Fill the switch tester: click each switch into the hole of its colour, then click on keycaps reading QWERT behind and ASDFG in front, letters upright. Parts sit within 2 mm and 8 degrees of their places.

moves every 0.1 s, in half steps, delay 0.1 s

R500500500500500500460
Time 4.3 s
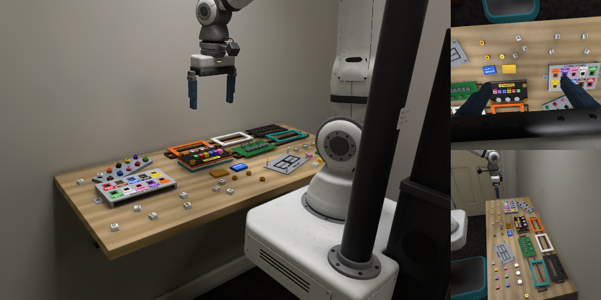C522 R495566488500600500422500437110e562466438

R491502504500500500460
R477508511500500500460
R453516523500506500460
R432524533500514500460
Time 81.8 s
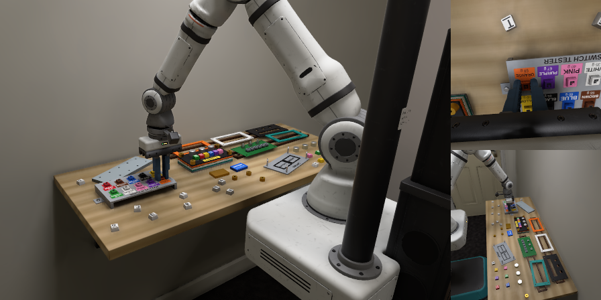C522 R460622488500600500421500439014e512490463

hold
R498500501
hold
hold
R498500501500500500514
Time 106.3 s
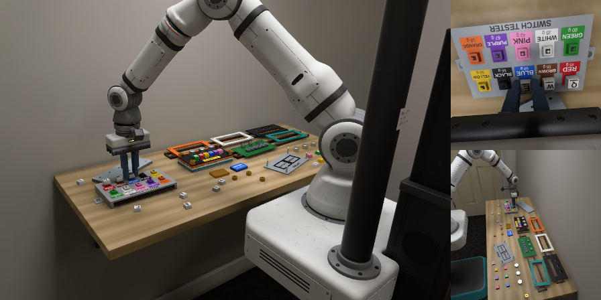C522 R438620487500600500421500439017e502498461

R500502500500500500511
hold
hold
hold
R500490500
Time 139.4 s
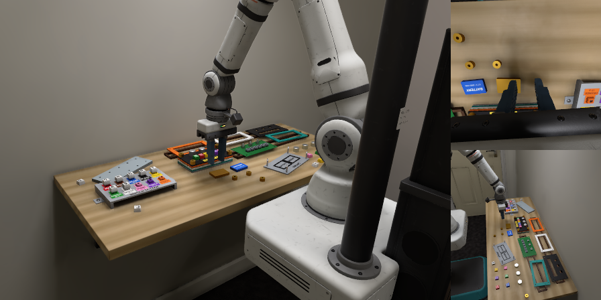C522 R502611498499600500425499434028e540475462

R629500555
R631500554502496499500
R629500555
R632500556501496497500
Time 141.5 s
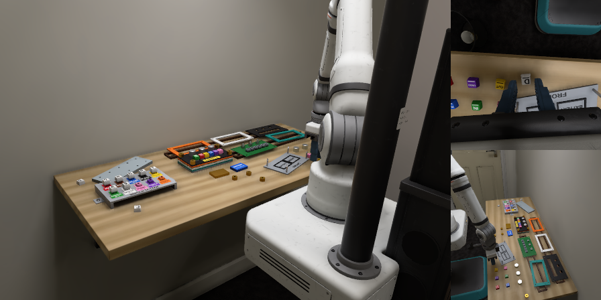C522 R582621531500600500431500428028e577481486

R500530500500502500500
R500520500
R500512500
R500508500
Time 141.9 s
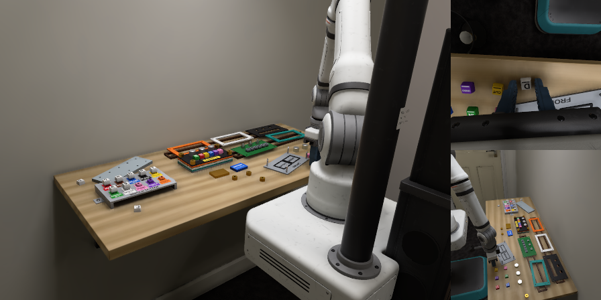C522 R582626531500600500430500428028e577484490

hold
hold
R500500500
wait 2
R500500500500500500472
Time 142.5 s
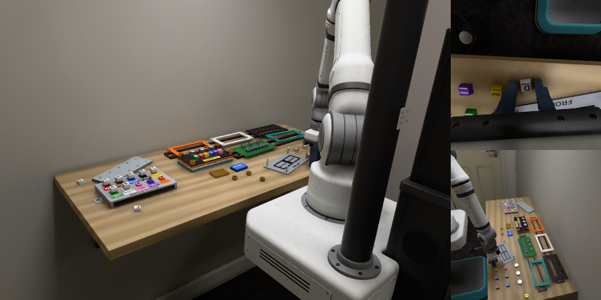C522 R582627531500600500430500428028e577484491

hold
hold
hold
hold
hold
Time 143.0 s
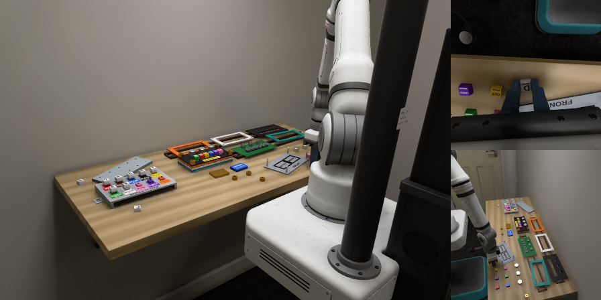C522 R582627531500600500430500428017e577484491

R500490500
R500474500
R491452495
R474432488
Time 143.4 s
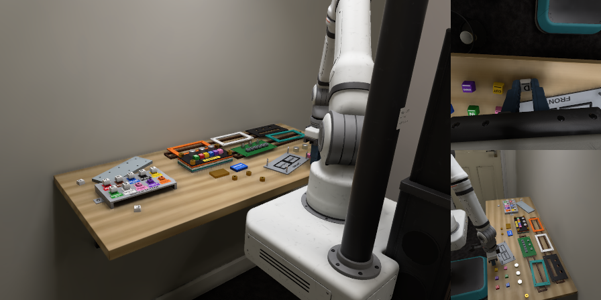C522 R582624531500600500430500428017e577483489

R445430478500502500500
R412444465
R388468456500504500500
R379486452
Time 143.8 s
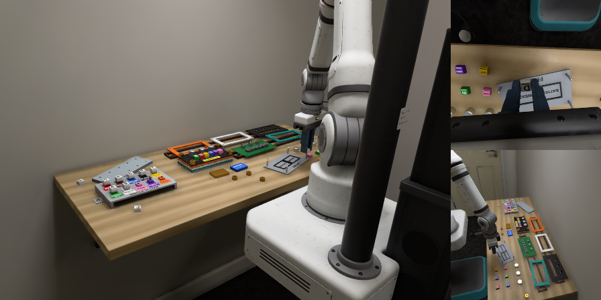C522 R569611526501600500429501429017e571475476

R376498451499504503500
R375500452
R374502450499504503500
R374502450
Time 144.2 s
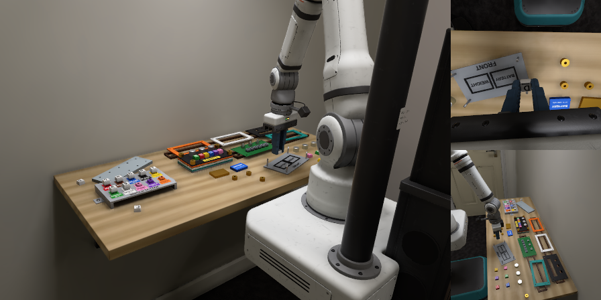C522 R544610517501600500428501431017e560473469

R375502449499504503500
R375500452
R374500450498504501500
R374500450
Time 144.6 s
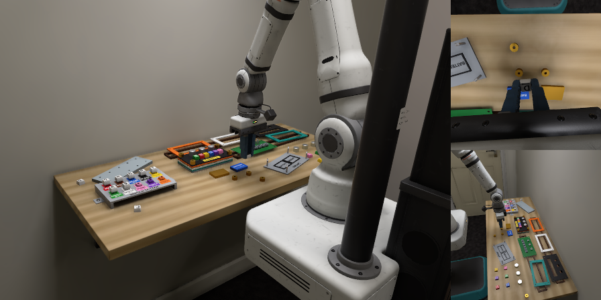C522 R519610506501600500426501433017e549473465

R374502450499502503500
R375502452499504503500
R375502452
R372500451499504503500
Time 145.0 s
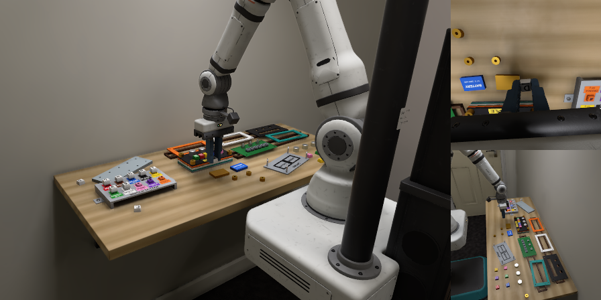C522 R494610496501600500424501435017e537476462

R374500450
R374500450498504501500
R375502452
R375506452500504500500
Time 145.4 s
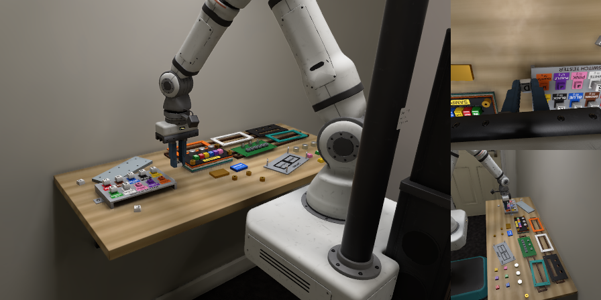C522 R469610486501600500423500436017e524480459

R387512455
R407522465499504503500
R440526478
R471524490
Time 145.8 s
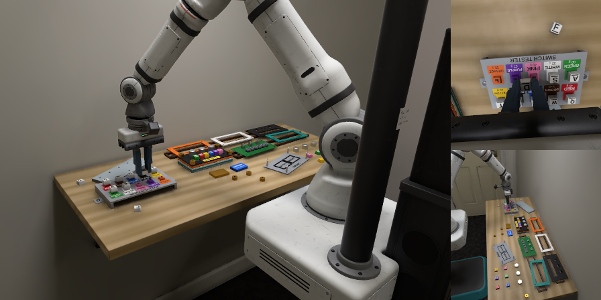C522 R448613478501600500421500438017e511488456

R489516496500502500500
hold
hold
hold
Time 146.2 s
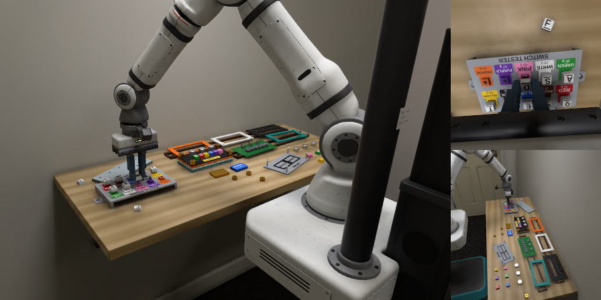C522 R446616477500600500421500439017e507491456

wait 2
R500508500
R501516502
R501518502
R501514502
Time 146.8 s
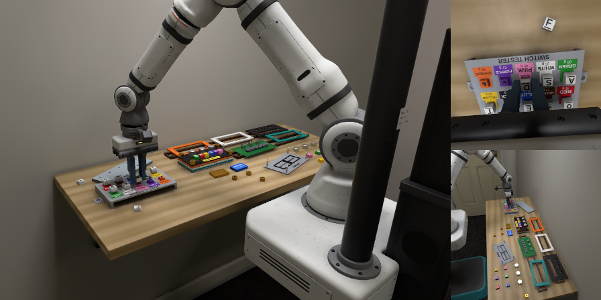C522 R446618478501600500421500439017e506492456

R500512500
R500514500501500502500
R500518500
R500522500
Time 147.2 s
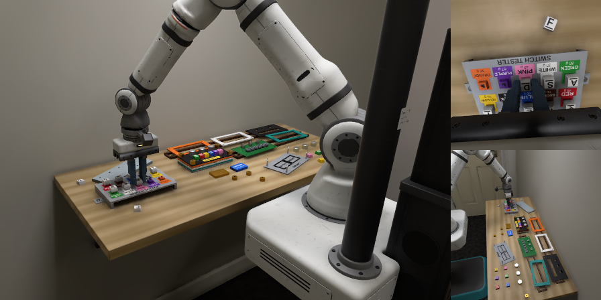C522 R446620477500600500421500439017e505493457

R499526503
R499530503
R499534503
hold
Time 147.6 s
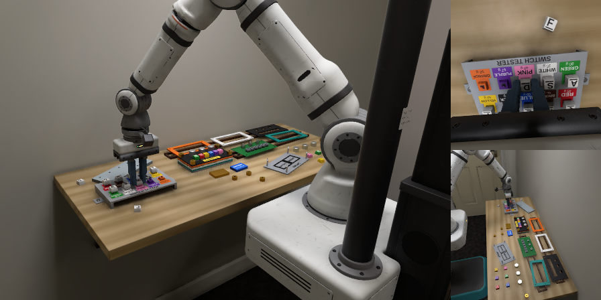C522 R446620477499600500421499439017e505493457

hold
R499532503
R499520503
R499506503
R499504503
R499502503
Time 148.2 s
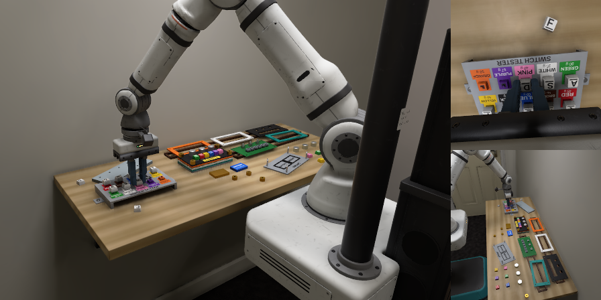C522 R446620477500600500421500439017e506493457

hold
hold
R500500500500500500500
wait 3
R500500500500500500511
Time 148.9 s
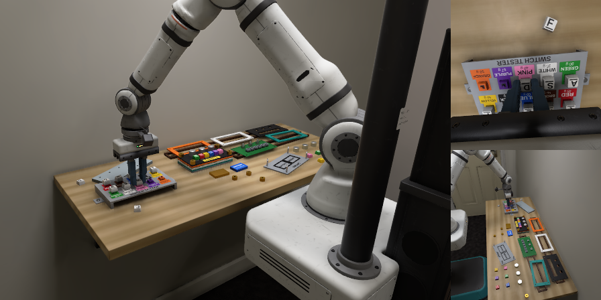C522 R446620477500600500421500439017e506493457

hold
hold
hold
R500494500
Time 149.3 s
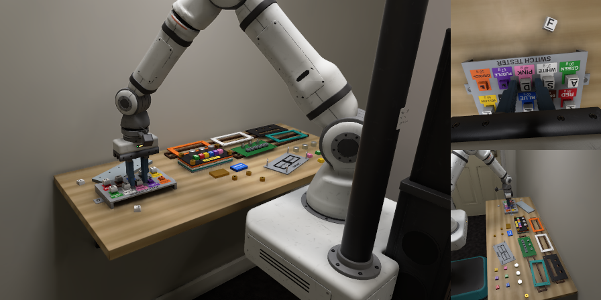C522 R446620477500600500421500439028e506493457

R500480500
R501466493500492500500
R505458473500474500500
R508462452500452500500
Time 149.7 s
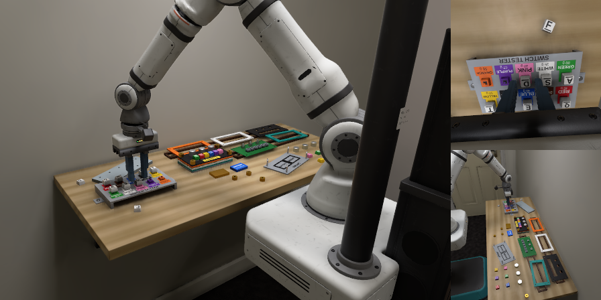C522 R446615476500600500423500436028e507491456

R512474437502436499500
R513492431502428499500
R513508429500424500500
R511524435500424500500
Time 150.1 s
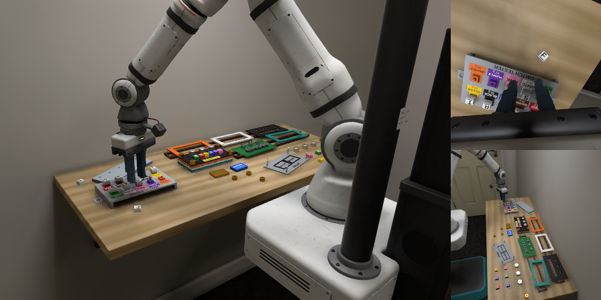C522 R448611464500600501459500409028e511486449

R510542446500424500500
R507548463499430498500
R504540480499440498500
R501522493500456500500
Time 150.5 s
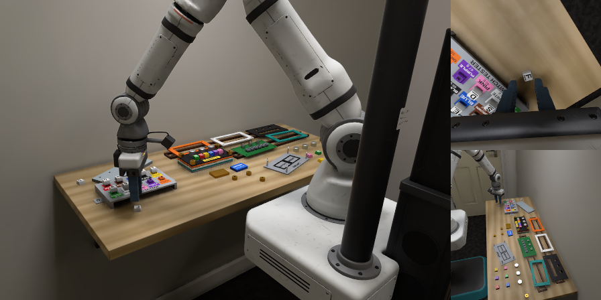C522 R450619454500600500508500400028e508487444

R502510499
R500502500500494500500
hold
hold
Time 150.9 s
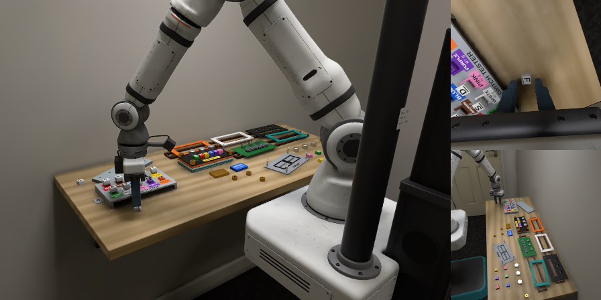C522 R450621454500600500523500403028e507489444

R500512500
R500526500
R500528500
R500520500
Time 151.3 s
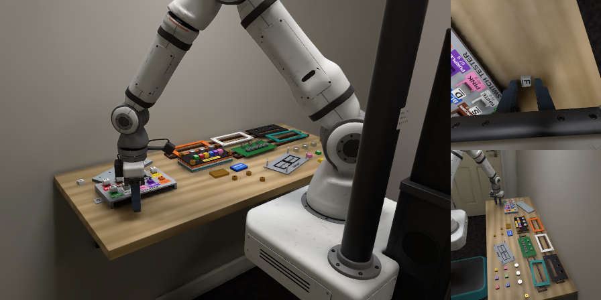C522 R450624454501600500523500403028e505490445

R500512500
R500510500
hold
hold
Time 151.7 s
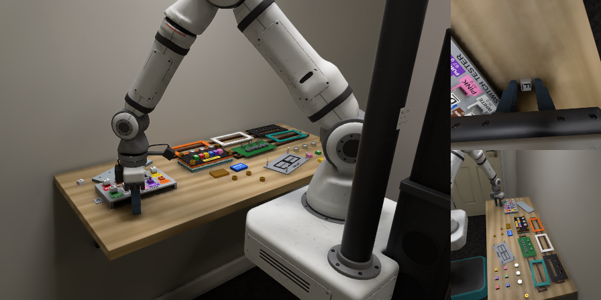C522 R450627454500600500523500403028e503492445

hold
R500500500498500501472
hold
hold
hold
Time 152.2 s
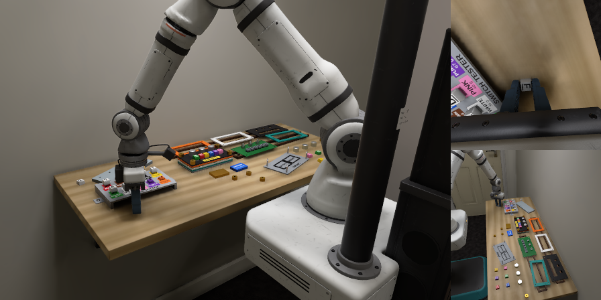C522 R450627454500600499523499403017e503492445

hold
hold
R500492500
R500478500
R501466502500512500500
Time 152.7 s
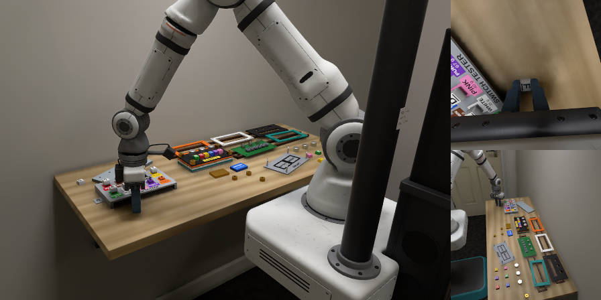C522 R450626454500600499523499403017e503492445

R502464504500532500500
R502464508500552500500
R502466513500564500500
R502468519500572500500
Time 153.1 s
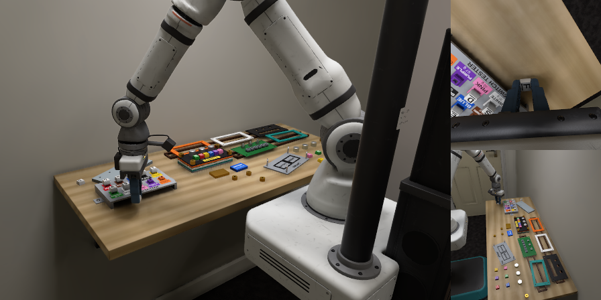C522 R450619455500600500497500400017e507488445

R504472522500574500500
R503476525500574500500
R502478528500574500500
R504482531500576500500
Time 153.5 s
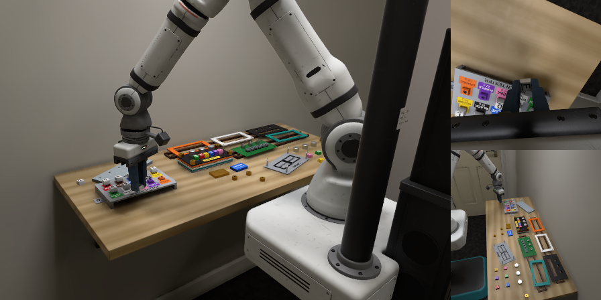C522 R451613459500600500448500414017e511485446

R505486533500576500500
R505490533500574500500
R503494534500574500500
R504496536500574500500
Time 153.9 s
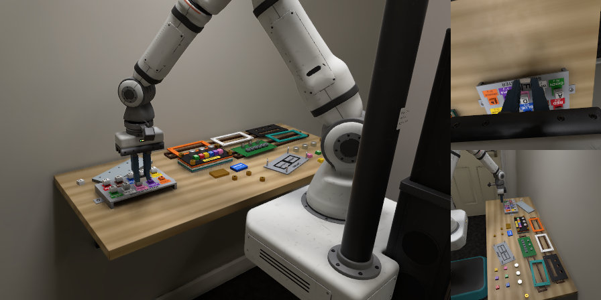C522 R451611466500600500412500452017e513485449

R506500535500574500500
R506502535500574500500
R504504536500574500500
R504506536500576500500
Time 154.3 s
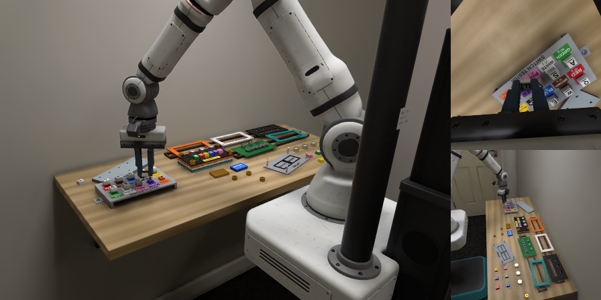C522 R452611473500600500400500502017e514485452

R504508536500576500500
R505512533500574500500
R504516531501574502500
R503518525501568502500
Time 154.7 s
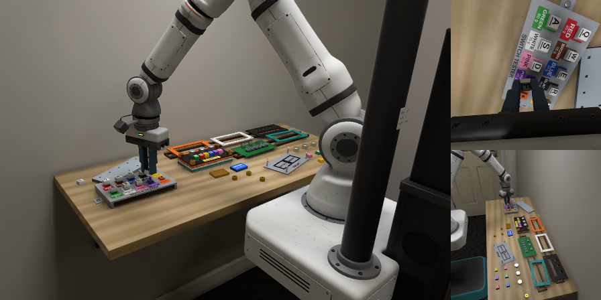C522 R453613480500600500415500552017e513486456

R502518514500558500500
R500514504500538500500
R500508500500518500500
R500500500
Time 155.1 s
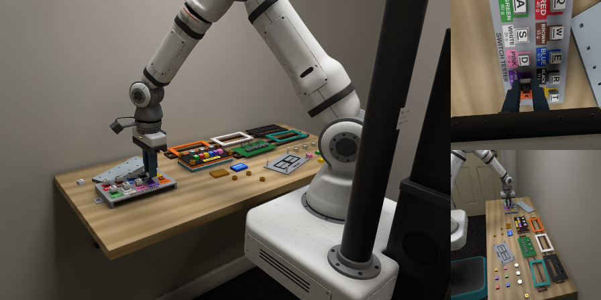C522 R453616483500600500438500578017e511488459

hold
R500498500500500500500
hold
R500502500
R500508500
R500516500
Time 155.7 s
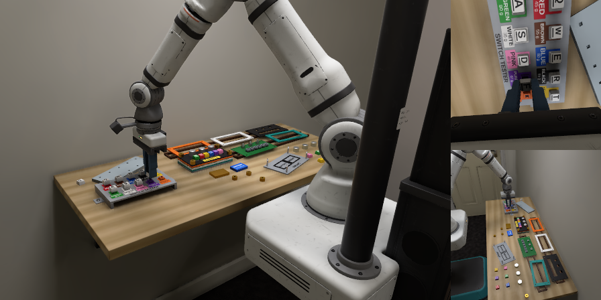C522 R454616483500600500439500579017e511489459

R500516500
R500514500
R500512500
R500514500
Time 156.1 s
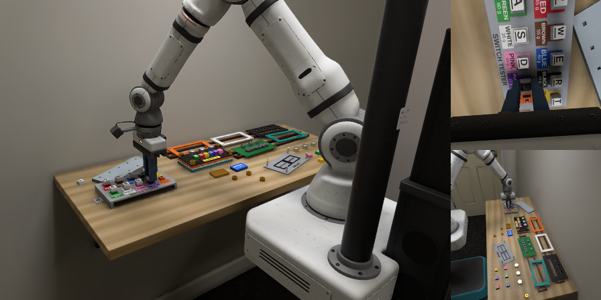C522 R453619483500600500439500579017e510490459

R500518500
R500522500
R501526502
R501530502
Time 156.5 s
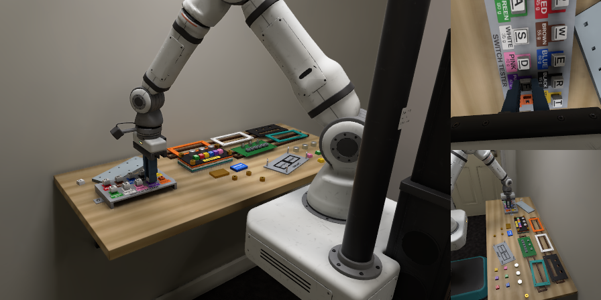C522 R453620483499600500439500579017e509490460

R501532502
R501534502
hold
R501532502
R501518502
R501506502
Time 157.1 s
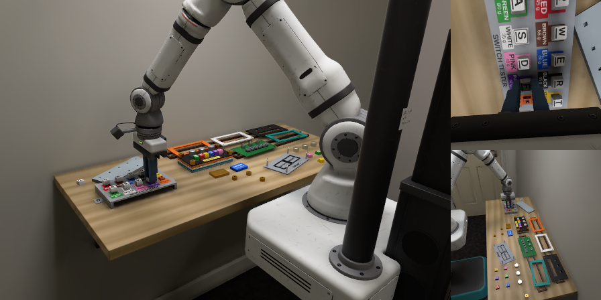C522 R453620483499600500439500579017e509491460

R501502502
hold
hold
R500500500
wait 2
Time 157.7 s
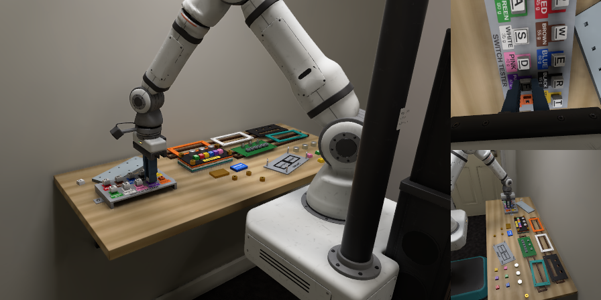C522 R453620483500600500439500579017e509490459

hold
R500500500500500500511
hold
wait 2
R500498500
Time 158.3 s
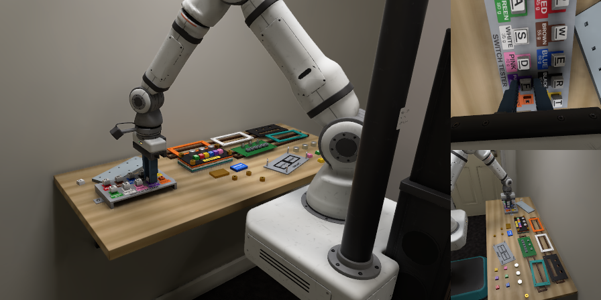C522 R453620483500600500439500579028e509490459

R500488500
R496472502
R473460504500498500500
R441456506500496500500
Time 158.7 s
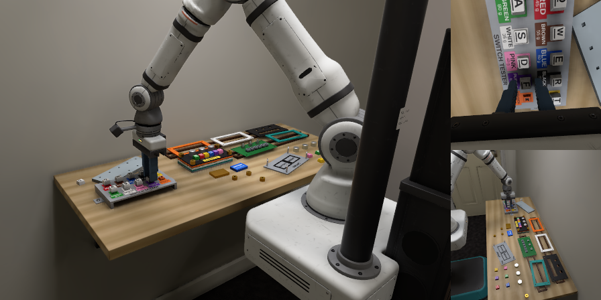C522 R453617483500600500439500579028e511489459

R406466508500492500500
R384482509500490500500
R376494511500488500500
R373500513500488500500
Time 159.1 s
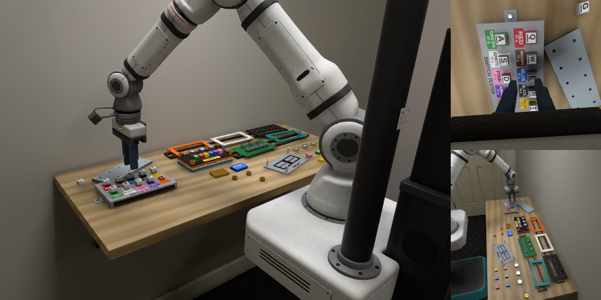C522 R437610484500600500435500576028e505494459

R375508512500488500500
R376520511501488502500
R400536509501488502500
R431548504501488502500
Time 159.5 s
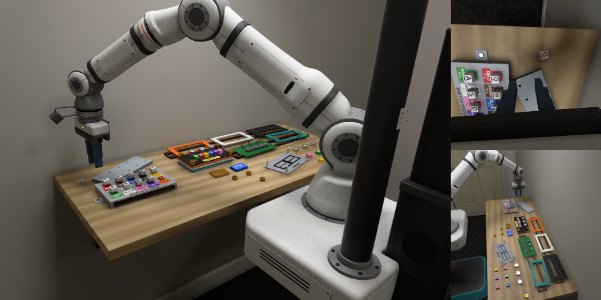C522 R411612487501600500429501570028e490512461

R464544504501490502500
R486530502501492502500
R496514502
hold
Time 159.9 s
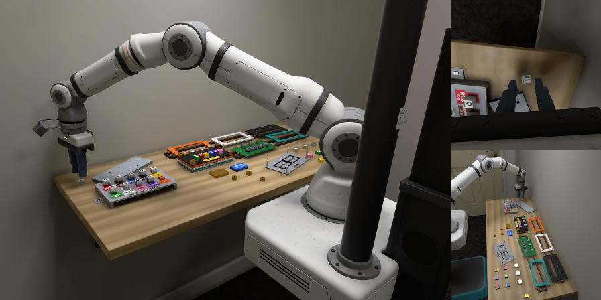C522 R402620488500600500424500565028e483524462

R500502500500498500500
hold
hold
R500514500
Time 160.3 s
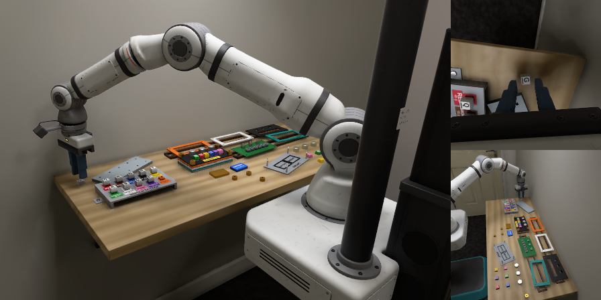C522 R402621488500600500423500564028e483525462

R500526500500498500500
R500528500
R500518500
R500512500
